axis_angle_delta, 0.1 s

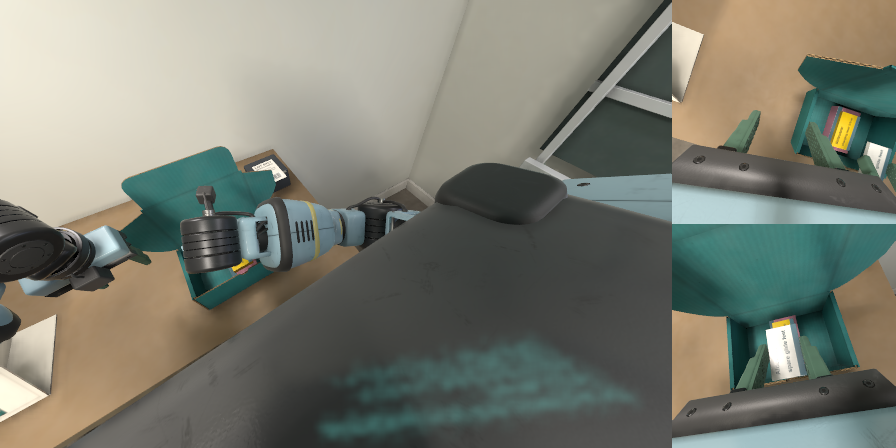R 488 -4 159, 62 -1 -78, -1 -100 0, 43. L 515 178 190, 35 3 -94, 9 -100 0, 64. Base. Camera 127 -43 586, 48 -35 -80, -59 -81 0

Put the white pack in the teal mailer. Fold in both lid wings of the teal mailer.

right position: 0.6 0.1 -2.2; rotation: 0.35 0.60 0.72 0.4; gripper: 3.5
left position: 0.0 0.0 0.0
base: 0.0 0.0 0.0
